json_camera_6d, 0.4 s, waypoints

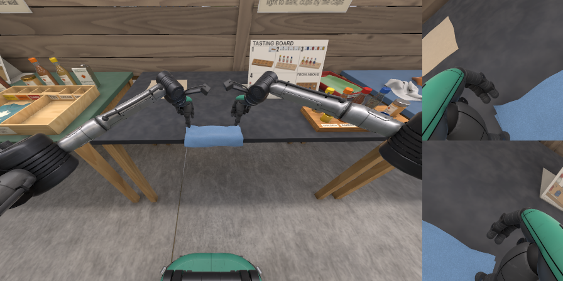R 106 -97 619, -18 72 67, 0 -69 73, 50, tips 15 14 125, 23 79 125, 6 80 125, -10 40 66, -22 39 59. L -93 -90 614, 5 73 69, 1 69 -73, 50, tips 15 -14 124, 24 -80 125, 6 -80 125, -10 -41 66, -21 -39 60. Base. Head 0 38. Camera 449, 0 -68 -73
{"right": {"position": [0.106, -0.097, 0.619], "rotation": [-0.984, -0.130, -0.124, -0.001, -0.685, 0.728], "gripper": 0.050, "thumb": [0.015, 0.014, 0.125], "index": [0.023, 0.079, 0.125], "middle": [0.006, 0.080, 0.125], "ring": [-0.010, 0.040, 0.066], "little": [-0.022, 0.039, 0.059]}, "left": {"position": [-0.093, -0.090, 0.614], "rotation": [0.999, -0.043, -0.033, 0.006, 0.686, -0.728], "gripper": 0.050, "thumb": [0.015, -0.014, 0.124], "index": [0.024, -0.080, 0.125], "middle": [0.006, -0.080, 0.125], "ring": [-0.010, -0.041, 0.066], "little": [-0.021, -0.039, 0.060]}, "base": [0.000, 0.000, 0.000], "head": [0.001, 0.665]}

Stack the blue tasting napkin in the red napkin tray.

{"right": {"position": [0.108, -0.039, 0.558], "rotation": [-0.980, -0.068, -0.185, 0.000, -0.939, 0.345], "gripper": 0.051, "thumb": [0.015, 0.014, 0.125], "index": [0.023, 0.080, 0.125], "middle": [0.006, 0.080, 0.125], "ring": [-0.010, 0.040, 0.066], "little": [-0.022, 0.040, 0.059]}, "left": {"position": [-0.091, -0.037, 0.555], "rotation": [1.000, -0.011, -0.014, 0.006, 0.936, -0.352], "gripper": 0.050, "thumb": [0.015, -0.015, 0.124], "index": [0.023, -0.080, 0.125], "middle": [0.006, -0.080, 0.125], "ring": [-0.010, -0.041, 0.066], "little": [-0.021, -0.039, 0.060]}, "base": [0.000, 0.000, 0.000], "head": [0.001, 0.665]}
